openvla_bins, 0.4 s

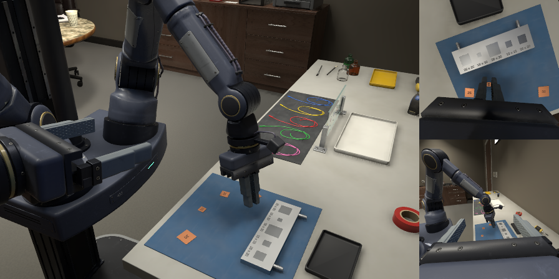R -127 -1 452, 64 -23 73, 76 29 -58, 110. L 92 133 774, 14 94 30, -81 29 -51, 10. Camera 1344, 1 -87 -50

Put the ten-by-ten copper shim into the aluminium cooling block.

128 128 128 128 128 128 255 149 132 118 128 85 105 21
